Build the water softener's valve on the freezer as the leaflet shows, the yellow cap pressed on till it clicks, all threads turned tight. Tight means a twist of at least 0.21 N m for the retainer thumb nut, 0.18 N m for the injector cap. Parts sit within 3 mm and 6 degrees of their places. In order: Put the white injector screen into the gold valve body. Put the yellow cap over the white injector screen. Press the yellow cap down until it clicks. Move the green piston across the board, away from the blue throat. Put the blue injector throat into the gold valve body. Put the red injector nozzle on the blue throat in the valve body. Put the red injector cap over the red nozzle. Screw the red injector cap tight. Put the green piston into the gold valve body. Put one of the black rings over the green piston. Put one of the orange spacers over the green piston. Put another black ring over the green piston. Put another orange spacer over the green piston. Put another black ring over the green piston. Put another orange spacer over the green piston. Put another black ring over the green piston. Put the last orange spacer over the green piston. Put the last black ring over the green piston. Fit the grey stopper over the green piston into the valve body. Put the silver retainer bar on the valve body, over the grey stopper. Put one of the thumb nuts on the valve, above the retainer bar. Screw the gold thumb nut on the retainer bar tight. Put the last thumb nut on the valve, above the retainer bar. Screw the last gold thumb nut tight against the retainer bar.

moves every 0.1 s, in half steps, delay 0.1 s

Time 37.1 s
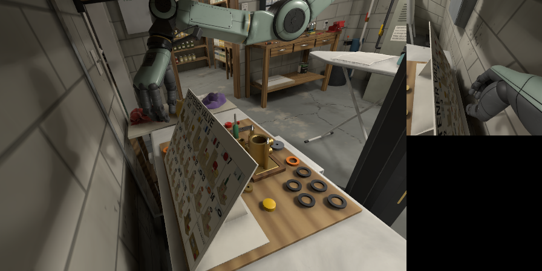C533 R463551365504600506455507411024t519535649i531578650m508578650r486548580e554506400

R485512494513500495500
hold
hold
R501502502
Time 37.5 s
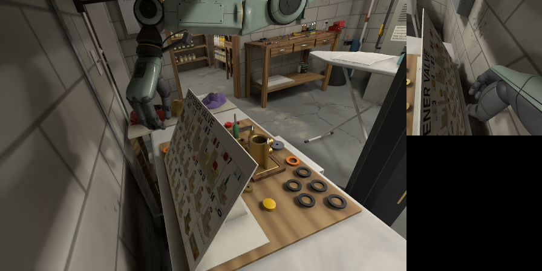C533 R460555363509598515456518412024t519535649i531578650m508578650r486548580e549496396

hold
R500500500
hold
hold
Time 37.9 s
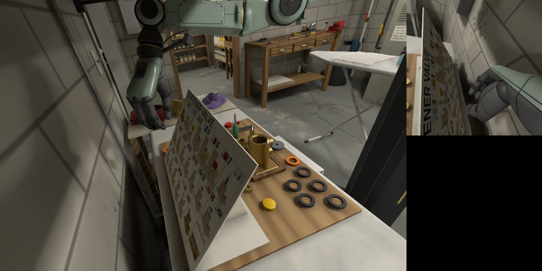C533 R460555364508598515456517412024t519535649i531578650m508578650r486548580e549497396

hold
R510490505493500504500
R520478510486500509500
R528472514481500511500
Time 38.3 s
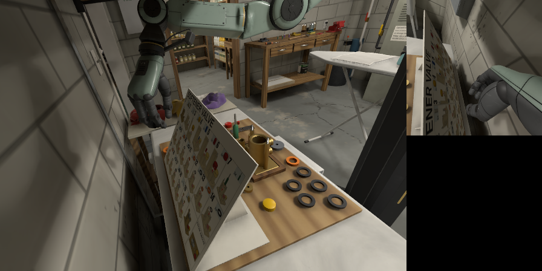C533 R461553364506599512455513412024t519535649i531578650m508578650r486548580e551500397

R532468514476500510500
R537464517472500512500
R540460518471500514500
R543460519469500515500
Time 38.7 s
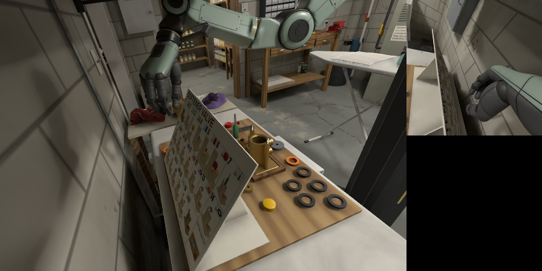C533 R468545367496600493455492411024t519535649i531578650m508578650r486548580e561514404

R545462520469500515500
R548468524472500512500
R554476528481498507500
R565486535489498504500
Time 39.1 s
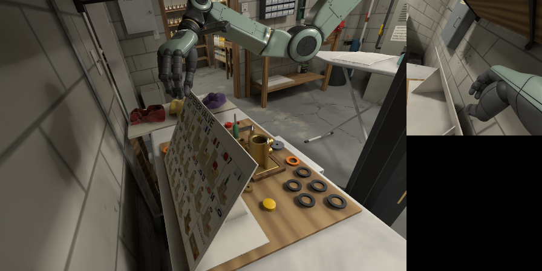C533 R478537371485595473457469415024t519535649i531578650m508578650r486548580e573526411

R578494543
R576500543
R559500535
R534504531501502497500
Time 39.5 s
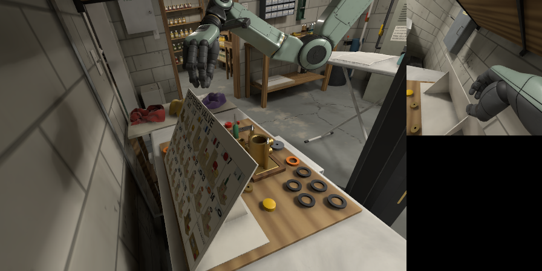C533 R494536380483594469457465416024t519535649i531578650m508578650r486548580e585535415

R508512535502508495500
R492522551504516492500
R486530575507524491500
R484534590507528491500
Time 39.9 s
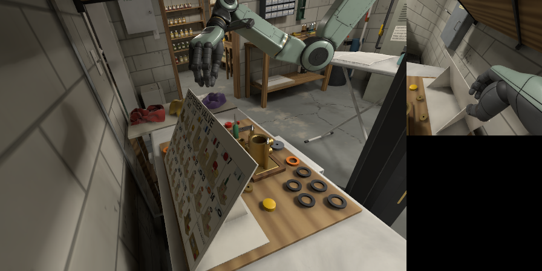C533 R495540390484595473449469420024t519535649i531578650m508578650r486548580e589537418

R484534594507530491500
R478542590509532490500
R468552579509532490500
R454562556509530490500
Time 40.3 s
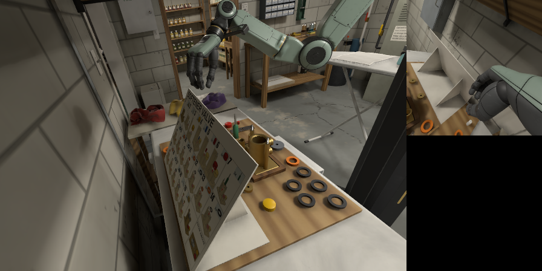C533 R491549411486597482429478433024t519535649i531578650m508578650r486548580e591537423

R439572532510526492500
R430578511508524493500
R427578502509524495500
R428578499509522495500
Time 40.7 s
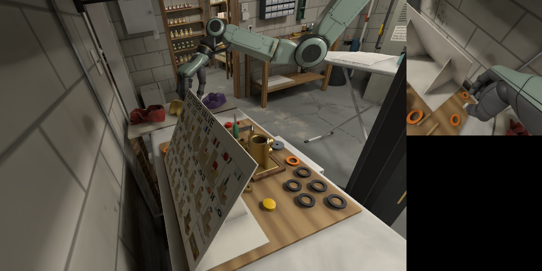C533 R477565417491599490416487448024t519535649i531578650m508578650r486548580e587535423

R430576499507522496500
R434570499506520498500
R442562499506518498500
R449556499506516498500
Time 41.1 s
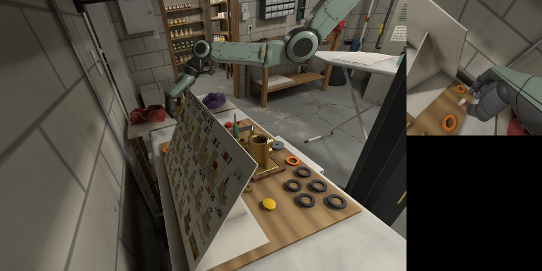C533 R462582418495600495408493461024t519535649i531578650m508578650r486548580e577529421

R459550497506512500500
R472544497504508501500
R487528498503506501500
R497508497501502502500
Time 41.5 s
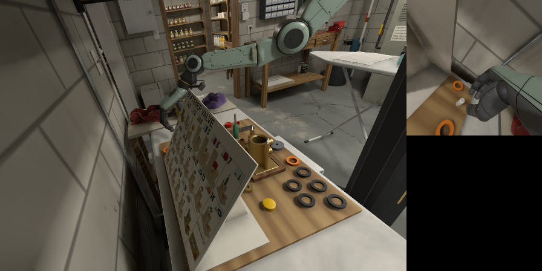C533 R455592418497600499405496469024t519535649i531578650m508578650r486548580e568521420

hold
R499498498
hold
hold
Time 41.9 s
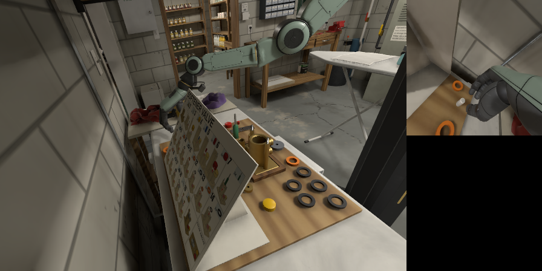C533 R455593418496600499405496469024t519535649i531578650m508578650r486548580e568521420

hold
hold
R502518489
R503538478
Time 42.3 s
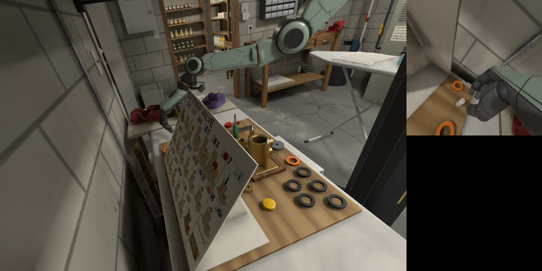C533 R454593418496600499405495469024t519535649i531578650m508578650r486548580e568521420

R502544480
R499536492t500502500i500498500m500498500
R501522497t500505500i500495500m500495500
R502508499i500495500m500495500
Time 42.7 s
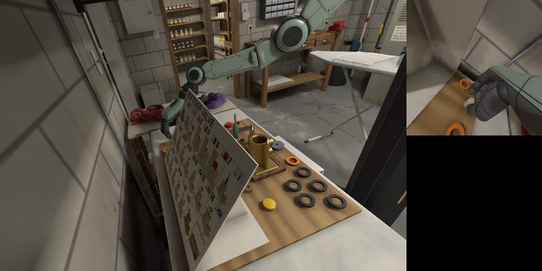C533 R455602414496600499405496469022t519535649i531577650m508577650r486548580e566519419

Rt500505500i500495500m500495500
R500500500t500504500i500495500m500495500
Rt500504500i500495500m500495500
Rt500504500i500494500m500494500
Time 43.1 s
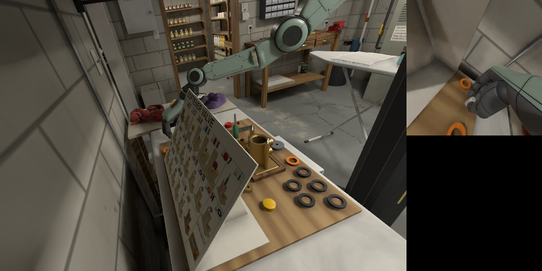C533 R455602414496600499405496469010t519541649i531570650m508570650r486548580e565519419

Rt500499500i500496500m500499500
Rt500504499i499498499m500499499
Rt501509497i499498498m500498498r500500497
Rt501511497i499498498m500497498r500500496
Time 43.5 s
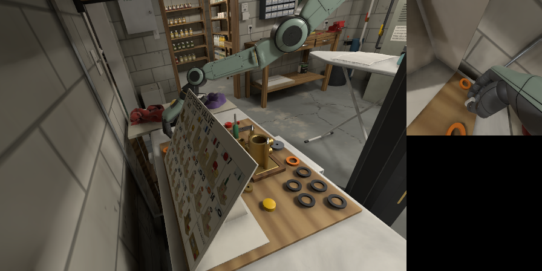C533 R455602414496600499405496469008t519541649i531568650m508568650r486548580e565519419

R500498500t501507498
R500492500i499496499r500500497
R506476500500498500500r500500497
R516460499500494500500r500500497
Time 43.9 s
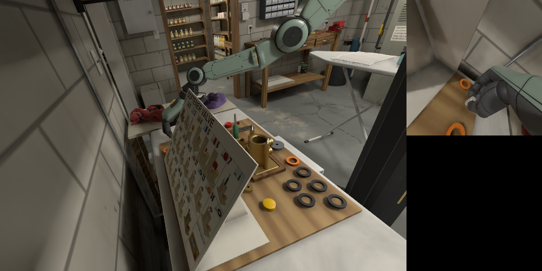C533 R455601414496600499405495469006t519543648i531569650m508568650r486548575e566519418

R535458496500488500500t501507498r500501497
R551464495500484500500t501508497i499495498m500496498r500501497
R561466494499480498500t501509497r500501497
R571462492499476498500r500501497
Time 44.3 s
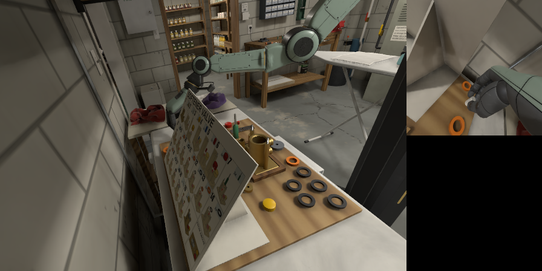C533 R464592413495600499409495460006t519543648i531569650m508568650r486549571e575528418

R580456492499472498500
R586454492499470498500
R589454488499468498500r500502499
R593464474499466498500
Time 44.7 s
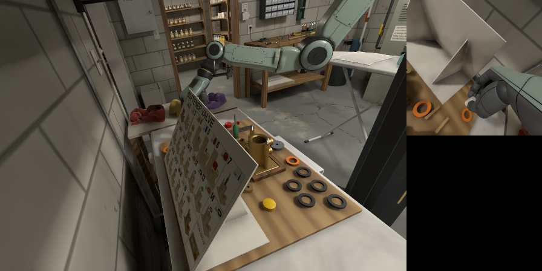C533 R482582411495600498419495441006t519543648i531569650m508568649r486550569e588536418

R591476462499464496500
R585492447499464496500
R580506437499464496500
R578514433499464496500
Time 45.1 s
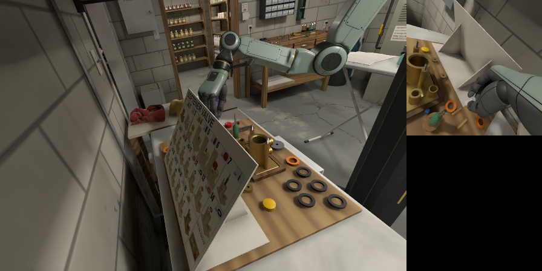C533 R502578402496600497438495422006t519543648i531569650m508568649r486552568e600542416

R575512434499464498500
R563510444499468498500
R546512457499474498500
R528522471497486499500
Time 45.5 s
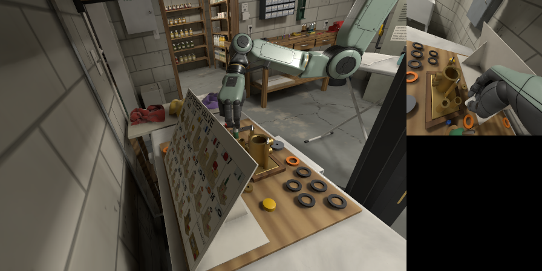C533 R517580389497600497459496409006t519543648i531569650m508568649r486552568e608545412

R516530486
R506520494499498498500
R501506497
hold
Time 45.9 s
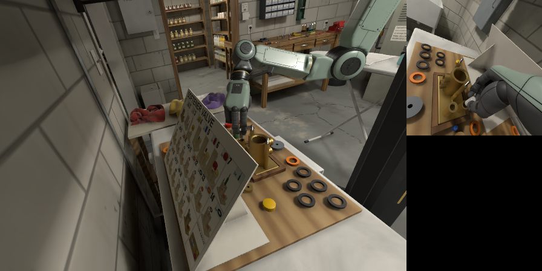C533 R520585386498600496463496407006t519543648i531569650m508568649r486552568e612546411

hold
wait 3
R498514501
R499528503
R501532502
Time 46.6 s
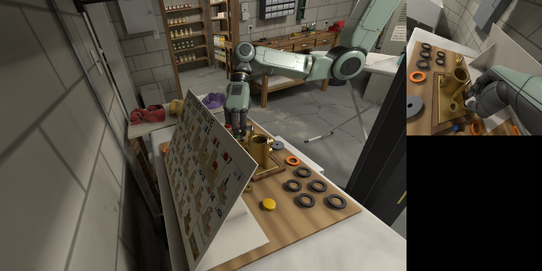C533 R520587386498600496463496407006t519543648i531569650m508568649r486552568e611546411

R500530500
R500518500
hold
R500500500
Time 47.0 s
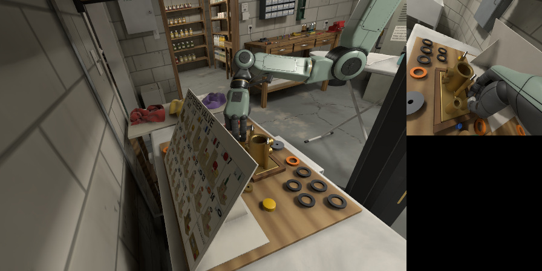C533 R520592386498600496463496407006t519543648i531569650m508568649r486552568e612546411

hold
Rt501506498i499496499m500497499
Rt500502500i500499500m500499500
Rt500499500i500501500m500501500
hold
Rt500499500i500501500m500501500
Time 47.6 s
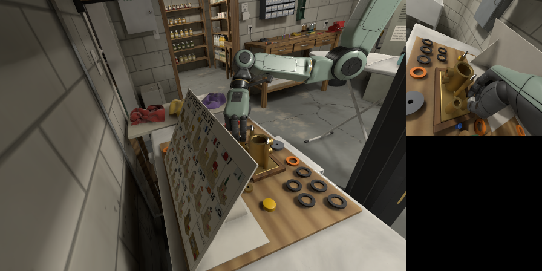C533 R520592386498600496463496407008t519542648i531569650m508568650r486552568e612546411

Ri500501500m500501500
Rt500497500i500503500m500503500
Rt500494500i500507500m500508500r500498503
Rt500495500i500506500m500507500r500499506
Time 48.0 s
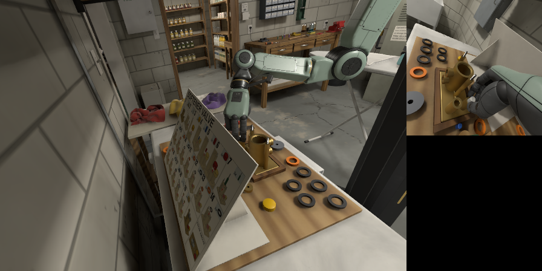C533 R520592386498600496463496407011t519540648i531571650m508570650r486552568e612546411

Ri500503500r500499506
Rm500501500r500499507
Rr500498505
Rr500498505
